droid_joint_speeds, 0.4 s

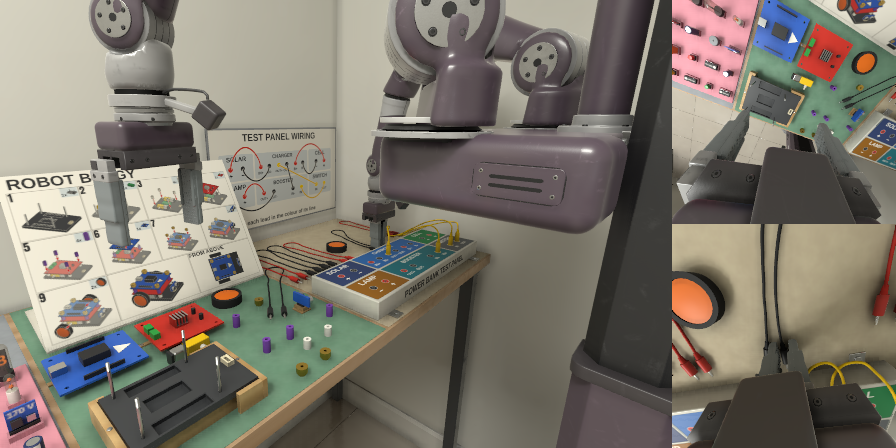R joints 7 64 22 78 0 15 -10, 468 -240 20, 0 0 -100, 6 -100 0, 15. L joints 41 11 39 104 0 26 -24, 309 400 233, 1 0 -100, 30 -95 0, 94. Torso joints 830. Base. Camera -158 550 358, 68 -68 -27, -70 -71 1

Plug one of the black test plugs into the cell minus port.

[0.00, 0.04, -0.01, -0.04, 0.00, 0.02, 0.01, 0.88, 0.00, 0.00, 0.00, 0.00, 0.00, 0.00, 0.00, 0.00, 0.000, 0.000, 0.000, 0.000]
